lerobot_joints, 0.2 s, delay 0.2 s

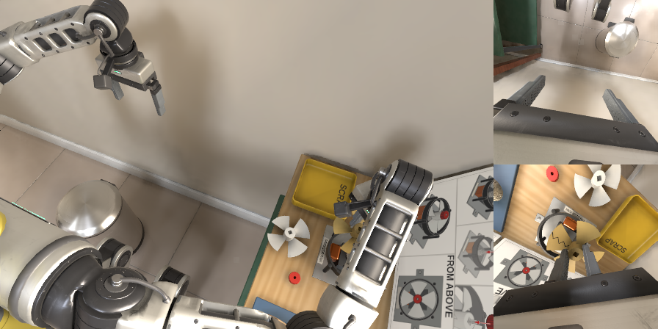R joints 52 76 -29 77 -105 111 -143, 394 -553 132, 0 0 -100, 68 73 0, 27. L joints 100 14 -74 83 -82 110 -108, 439 24 226, 0 0 -100, 0 100 0, 110. Torso joints 235. Base. Camera 73 -409 749, 50 20 -84, 41 -91 2
{"right_j1.pos": 52.2, "right_j2.pos": 75.5, "right_j3.pos": -28.9, "right_j4.pos": 77.5, "right_j5.pos": -104.5, "right_j6.pos": 111.2, "right_j7.pos": -142.8, "right_grip.pos": 24, "left_j1.pos": 100.1, "left_j2.pos": 14.1, "left_j3.pos": -73.6, "left_j4.pos": 83.5, "left_j5.pos": -81.9, "left_j6.pos": 109.6, "left_j7.pos": -107.8, "left_grip.pos": 100, "t1.pos": 234.6, "forward.pos": 0.0, "left.pos": 0.0, "turn_left.pos": 0.0}

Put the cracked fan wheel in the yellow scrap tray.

{"right_j1.pos": 73.4, "right_j2.pos": 60.9, "right_j3.pos": -50.0, "right_j4.pos": 66.3, "right_j5.pos": -108.4, "right_j6.pos": 109.4, "right_j7.pos": -137.8, "right_grip.pos": 0, "left_j1.pos": 100.2, "left_j2.pos": 14.0, "left_j3.pos": -73.6, "left_j4.pos": 83.3, "left_j5.pos": -81.8, "left_j6.pos": 109.7, "left_j7.pos": -107.8, "left_grip.pos": 100, "t1.pos": 233.4, "forward.pos": 0.0, "left.pos": 0.0, "turn_left.pos": 0.0}
